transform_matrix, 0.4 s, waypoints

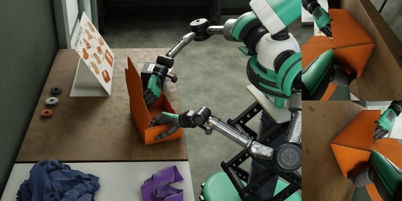R 572 -165 34, 76 -5 -65, -1 100 -8, 4, tips 15 39 123, 20 58 124, 3 58 125, -13 58 121, -27 58 109. L 568 72 35, 76 4 -65, -5 100 -1, 8, tips 16 -38 123, 20 -61 124, 4 -61 124, -12 -61 121, -27 -59 109. Base. Camera 919 1227 1011, -23 -80 -56, -96 27 1
right matrix: -0.647 -0.006 0.763 0.572 -0.068 0.996 -0.050 -0.165 -0.760 -0.084 -0.645 0.034; gripper: 0.004; thumb: 0.015 0.039 0.123; index: 0.020 0.058 0.124; middle: 0.003 0.058 0.125; ring: -0.013 0.058 0.121; little: -0.027 0.058 0.109
left matrix: -0.647 -0.054 0.761 0.568 -0.039 0.999 0.037 0.072 -0.761 -0.006 -0.648 0.035; gripper: 0.008; thumb: 0.016 -0.038 0.123; index: 0.020 -0.061 0.124; middle: 0.004 -0.061 0.124; ring: -0.012 -0.061 0.121; little: -0.027 -0.059 0.109
base: 0.000 0.000 0.000

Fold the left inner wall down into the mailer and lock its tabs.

right matrix: -0.645 -0.008 0.764 0.573 -0.071 0.996 -0.050 -0.167 -0.761 -0.087 -0.643 0.026; gripper: 0.000; thumb: 0.020 0.063 0.112; index: 0.020 0.043 0.118; middle: 0.004 0.050 0.121; ring: -0.013 0.056 0.121
left matrix: -0.597 -0.049 0.801 0.569 -0.024 0.999 0.043 0.073 -0.802 0.006 -0.597 0.018; gripper: 0.000; thumb: 0.019 -0.062 0.112; index: 0.020 -0.048 0.120; middle: 0.005 -0.054 0.122; ring: -0.012 -0.059 0.120
